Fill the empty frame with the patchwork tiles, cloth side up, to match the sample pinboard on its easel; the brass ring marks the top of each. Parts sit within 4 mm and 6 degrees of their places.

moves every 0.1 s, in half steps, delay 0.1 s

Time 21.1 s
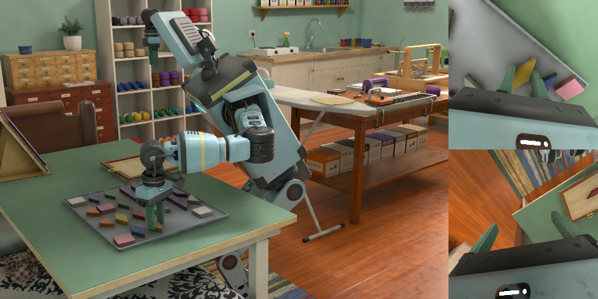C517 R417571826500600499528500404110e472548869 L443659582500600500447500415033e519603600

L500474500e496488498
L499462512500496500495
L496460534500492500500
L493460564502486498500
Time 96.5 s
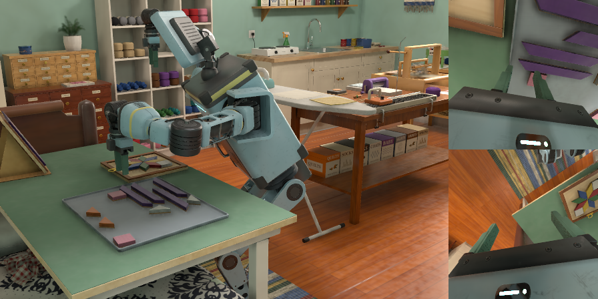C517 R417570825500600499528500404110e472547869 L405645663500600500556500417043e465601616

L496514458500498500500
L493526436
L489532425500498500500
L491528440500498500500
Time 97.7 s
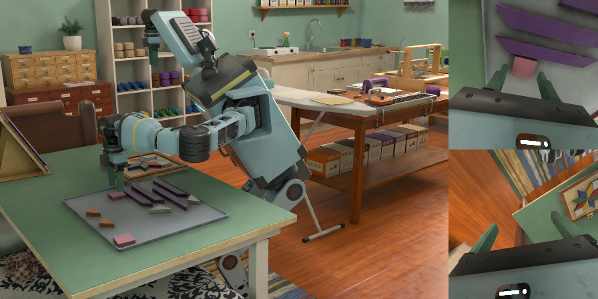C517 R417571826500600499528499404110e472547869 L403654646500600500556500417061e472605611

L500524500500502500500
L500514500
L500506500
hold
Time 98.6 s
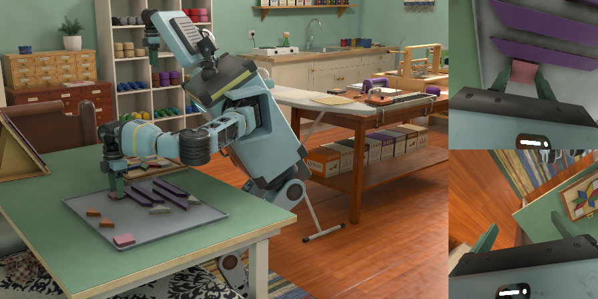C517 R417571826500600499528500404110e472547869 L403659645500600500555500417049e472608612

hold
hold
L500490500500500500497
L500472500e500482498
L501460512
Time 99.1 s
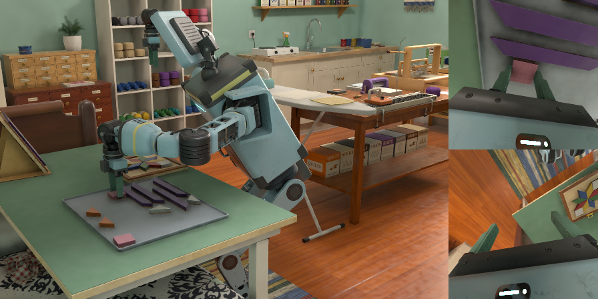C517 R417571825500600499528500404110e472547869 L403657645500600500555500417047e472607612

L505460532
L507460562500498500500
L512456593
L515464615500498500500e452484534
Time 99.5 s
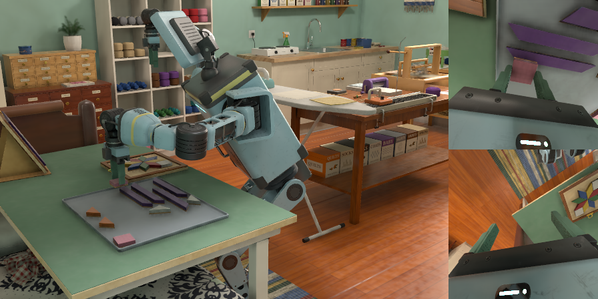C517 R417570825500600499528500404110e472547869 L404648655500600500556500417047e469603613

L516482625e444488544
L514496627500498498500e440496551
L516502627502498498500e437500559
L515508621502498500500
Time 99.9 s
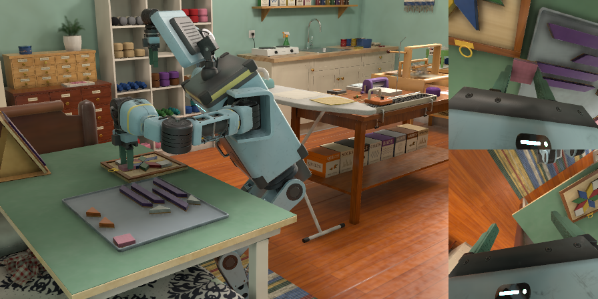C517 R417571826500600499528500404110e472547869 L407645682501600500557499418047e458601622

L513522609
L510528587
L507524558500498500500
L505514532
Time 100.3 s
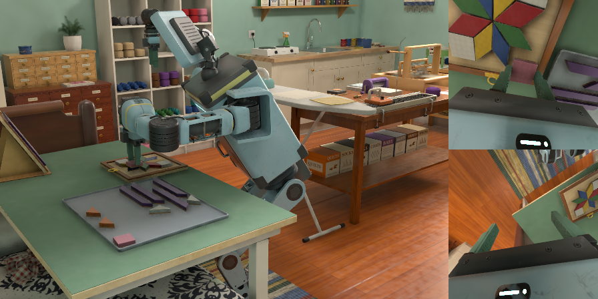C517 R417571826500600499528500404110e472547869 L410649703501600500558500418047e447603634

hold
hold
hold
hold
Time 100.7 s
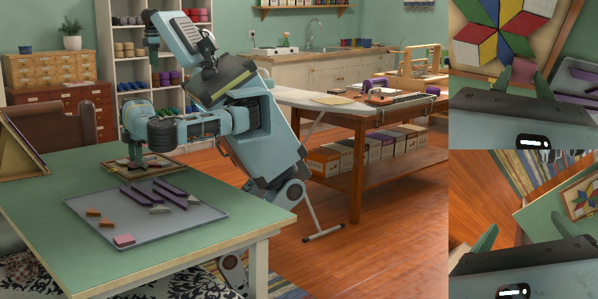C517 R417571825500600499528500404110e472547869 L410650706500600500558500419047e445604637

L500508500
L500516502
L500520502
L500518500
L502516500
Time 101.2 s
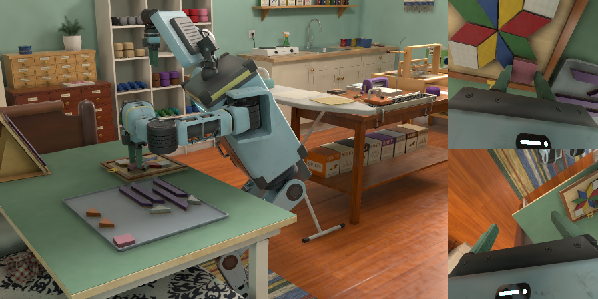C517 R417571826500600499528499404110e472547869 L410653706500600500558500419047e445606637

L502512500
L502506502
hold
hold
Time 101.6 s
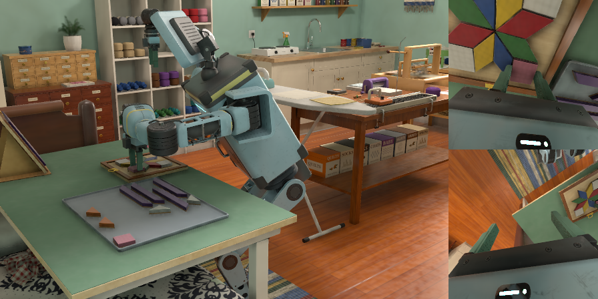C517 R417571826500600499528499404110e472547869 L411655706500600500558500419047e445607637

hold
L500500500500500500515
hold
hold
hold
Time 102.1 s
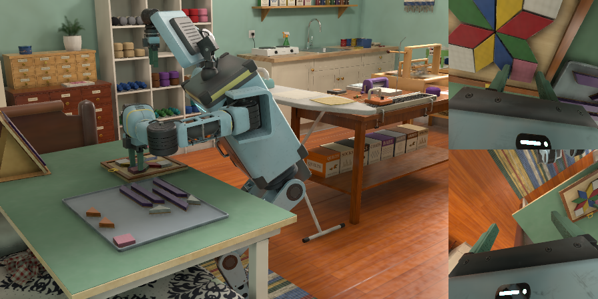C517 R417571826500600499528499404110e472547869 L411655706500600500558500419061e445607637

L500490500
L500474500
L501464488e504474490
L503464468500502500500
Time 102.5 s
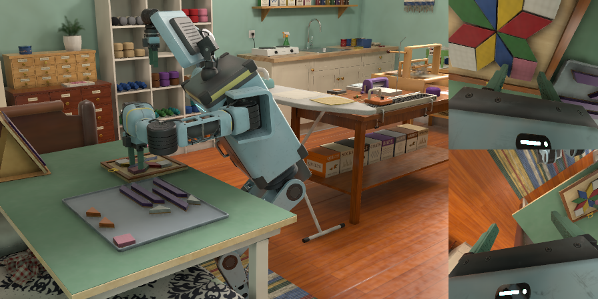C517 R417571825500600499528499404110e472547869 L411653706500600500558500419062e445606637

L505466436
L508472402500502500500
L509482378500504500500
L512492370
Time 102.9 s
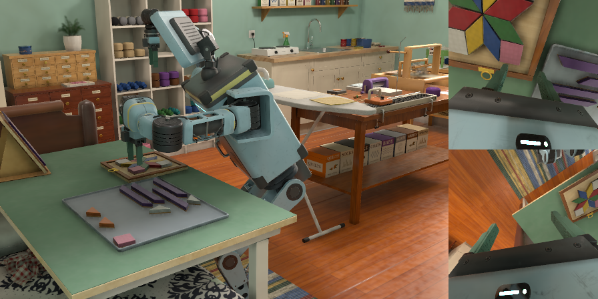C517 R416571826500600499528499404110e472547869 L412646693500600500557500418062e452602628

L512498370500504498500e583496430
L512500370e583494440
L512500370498502500500e582496448
L512500370498504500500e578498457
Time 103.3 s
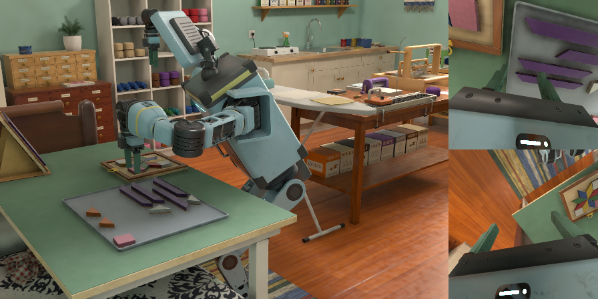C517 R417571826500600499528499404110e472547869 L414645665500600501555500416062e470602613

L512500370e574498465
L512500372500502500500e565498473
L512500370500504500500e563498477
L512500370e549500484
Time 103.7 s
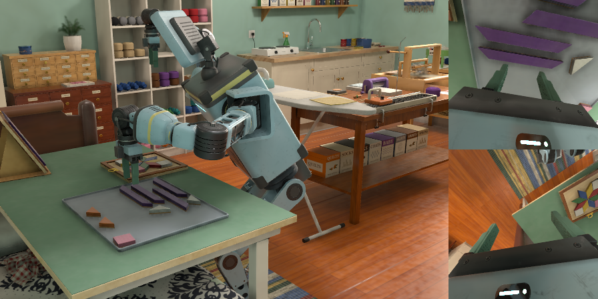C517 R417571826500600499528499404110e472547869 L417645637500600500553500415062e486601605

L510500370498504500500e543494488
L512502372
L512500372498504500500
L512498370
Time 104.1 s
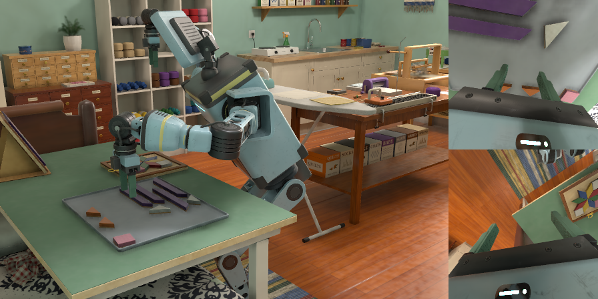C517 R417571825500600499528499404110e472547869 L419645613500600500551500414062e496600602

L510500370500504500500
L510504372
L509516380498502500500
L507532392498502502500
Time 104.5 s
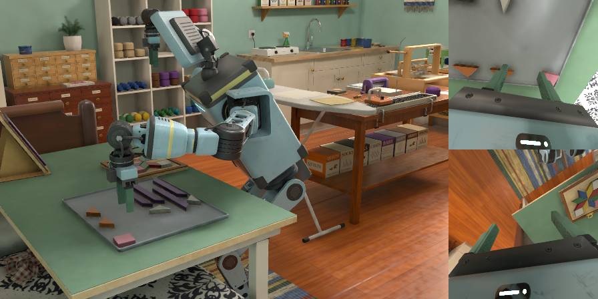C517 R417570825500600499528499404110e472547869 L422645581501600501549501413062e495601602

L506536416498504502500e466502506
L503528442e474498509
L499514468
L499506488
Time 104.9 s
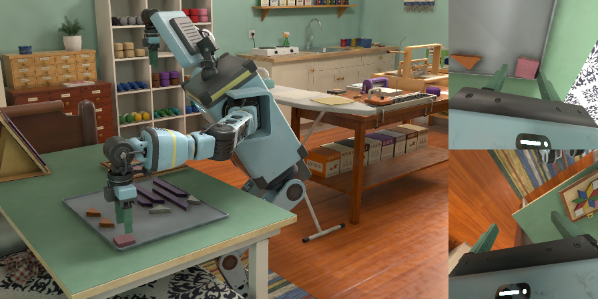C517 R417570825500600499528500404110e472547869 L424651562500600501547501412062e489601604

hold
hold
L498514500
L498530500
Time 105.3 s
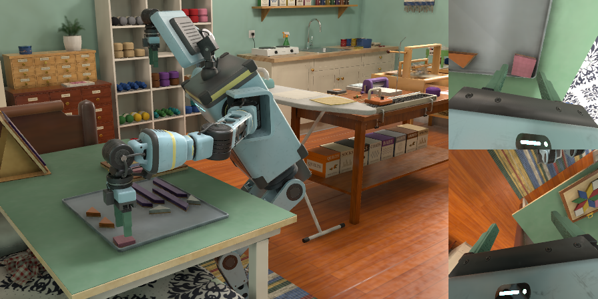C517 R417571826500600499528500404110e472547869 L424652561500600500547500412062e488601604

L498532500
L500526500
L500514500
hold
